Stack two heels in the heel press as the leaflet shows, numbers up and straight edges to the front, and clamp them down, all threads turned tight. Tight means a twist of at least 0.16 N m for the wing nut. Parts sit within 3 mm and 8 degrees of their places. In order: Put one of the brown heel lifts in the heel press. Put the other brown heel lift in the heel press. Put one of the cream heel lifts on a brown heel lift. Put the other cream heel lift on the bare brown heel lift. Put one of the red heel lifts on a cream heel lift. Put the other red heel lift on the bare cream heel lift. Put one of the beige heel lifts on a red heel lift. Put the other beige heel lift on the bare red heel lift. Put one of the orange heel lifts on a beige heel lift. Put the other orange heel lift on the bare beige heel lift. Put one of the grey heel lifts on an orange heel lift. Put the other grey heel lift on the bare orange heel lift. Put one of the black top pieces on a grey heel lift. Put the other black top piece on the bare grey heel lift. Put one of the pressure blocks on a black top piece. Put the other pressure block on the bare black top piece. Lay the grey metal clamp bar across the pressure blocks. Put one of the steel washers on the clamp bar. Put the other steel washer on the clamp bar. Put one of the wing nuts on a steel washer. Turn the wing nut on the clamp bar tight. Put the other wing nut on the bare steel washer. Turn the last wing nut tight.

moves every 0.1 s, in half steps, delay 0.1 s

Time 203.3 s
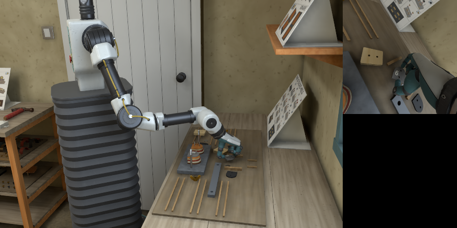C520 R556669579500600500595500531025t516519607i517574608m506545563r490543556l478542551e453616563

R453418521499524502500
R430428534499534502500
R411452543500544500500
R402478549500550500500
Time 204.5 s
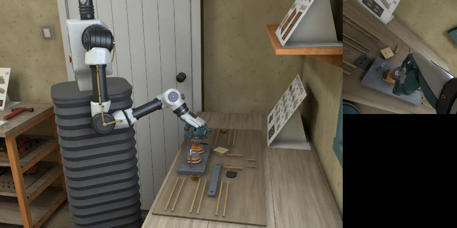C520 R523656594500600500596500473025t516519607i517574608m506545563r490543556l478542550e423627586

hold
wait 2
R500500503
hold
R500498503
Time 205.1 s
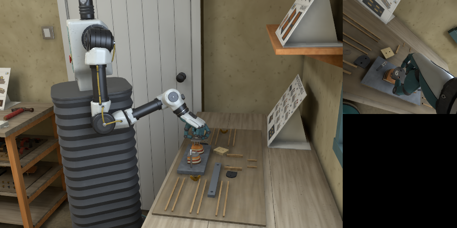C520 R523656594500600500596500473025t516519607i517574608m506545563r490543556l478542550e423627586

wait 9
R499500504
R499504504
R500508503
R500508500501500498500
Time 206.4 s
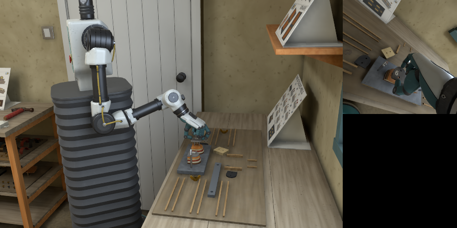C520 R523657594500600500596500473025t516519607i517574608m506545563r490543556l478542550e423627586

R500508500
R499510502
R500514503
R500518503
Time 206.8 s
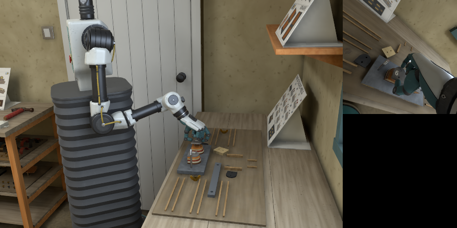C520 R523660594500600500596500473025t516519607i517574608m506545563r490543556l478542550e422627586

R500514503
R500508503
hold
hold
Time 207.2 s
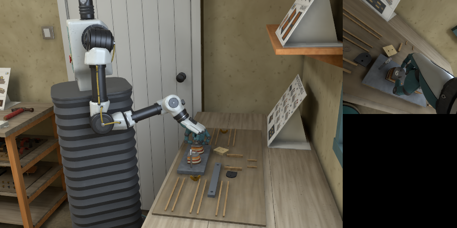C520 R523663594500600500596500473025t516519607i517574608m506545563r490543556l478542550e421627586

Rt502505499
R499498502
Rt501504499i500496499
Rt500501500i500499500
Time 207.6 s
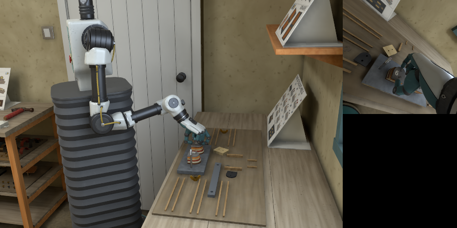C520 R523663594500600500596500473025t516519607i517574608m506545563r490543556l478542550e421627586

Rt499499500i500501500
Rt498497501i500503500
Rt499495503i500505501
Rt500496502i499504502m500499505r500498504l500498504
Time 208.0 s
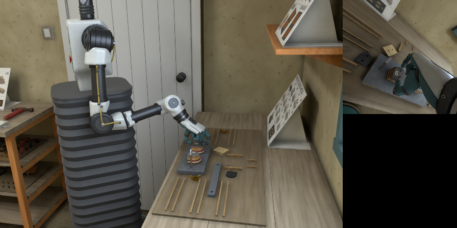C520 R523663594500600500596500473028t515517607i516576608m506545563r490543556l478542550e421627586

Rm500498507r500499504l500499503
Rm500498507r500498507l501498506
R500496503m500500506r500499504l501499503
R500494503m500501504r500500503l500500502
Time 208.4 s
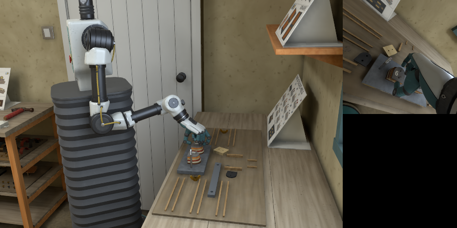C520 R523663594500600500596500473032t516514609i516579610m506542570r490541562l478540555e421627586

R500492503m500501503r500500502l500500502
R499486502r500500502
R499480502r500500502
R502472497500496500500r500500502l501500502
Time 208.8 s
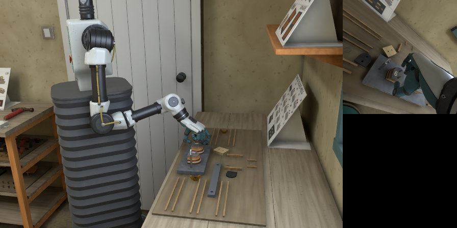C520 R523660594500600500596500473032t516514609i516579610m506543574r490541565l478539558e421627586

R510466490500492500500
R523474470499484502500r500499501
R537486450499476502500
R551494431500466500500
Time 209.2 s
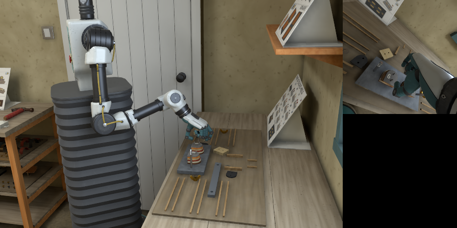C520 R527655588500600500599500484032t516514609i516579610m506543574r490540566l479539560e427624572

R556496420500462500500
R562498412500456500500
R568498406500452500500
R569502404500452500500
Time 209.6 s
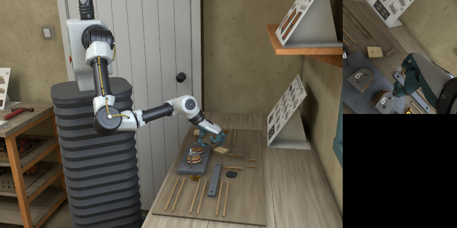C520 R538656572499600499599501511032t516514609i516579610m506543574r490540566l479539560e436612548

R566510409500456497500
R556522424500462497500
R541530441501472498500
R525532464501482498500
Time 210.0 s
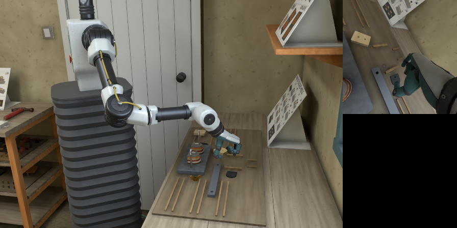C520 R552660553500600499591500541032t516514609i516579610m506543574r490540566l479539560e449599537

R513530482500488497500
R503520495498494499500
hold
hold
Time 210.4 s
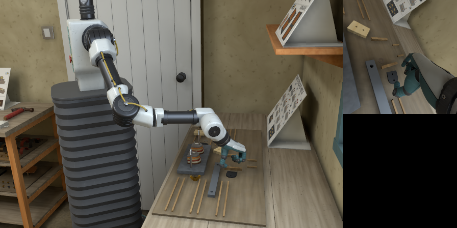C520 R554665549501600500588499547032t516514609i516579610m506543574r490540566l479539560e455601541

hold
R499498502
hold
hold
hold
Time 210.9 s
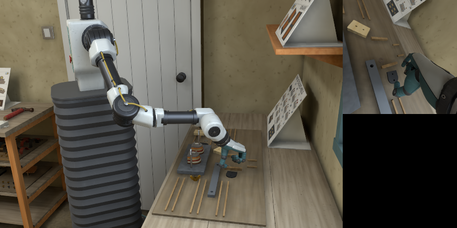C520 R555665549501600499588500547032t516514609i516579610m506543574r490540566l479539560e455601542

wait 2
R499518502502498501500
R500540500502496501500
R499546502
R499534502
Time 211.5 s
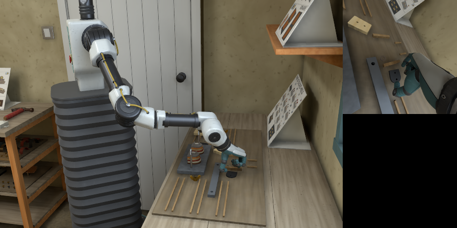C520 R555671549500600500587500549032t516514609i516579610m506543574r490540566l479539560e457602544

R499518502
R499508502
hold
hold
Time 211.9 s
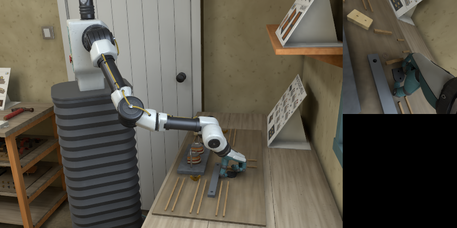C520 R555676549500600500587500549032t516514609i516579610m506543574r490540566l479539560e459604548

hold
hold
hold
R497494500
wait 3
Rt501505498i501496498
R499498502
Ri501496498
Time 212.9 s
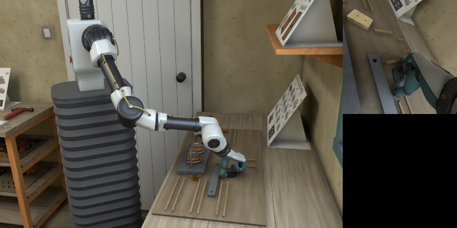C520 R554675549500600500587500549031t516515609i516579609m506543574r490540566l479539560e458604547

Rt499500500i499500500
R496498502t500502500i500498500m500500498r500501498l500500498
Rm500500497r500500497
Rt501505498i501495498m500500497r500500497l500500497
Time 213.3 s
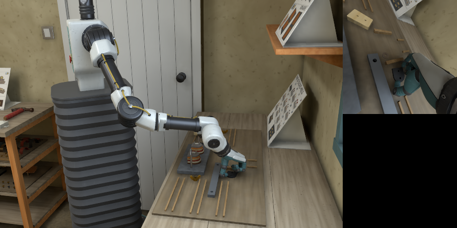C520 R554675549500600500587499549028t516517607i516577608m506544574r490540566l479539559e458604547

Rm500500497r500500497
R499498502m500500497r500500497l501500498
Rt500505499i501493499m500500497r500500497l501501498
Rm500500497r500500497l501501498
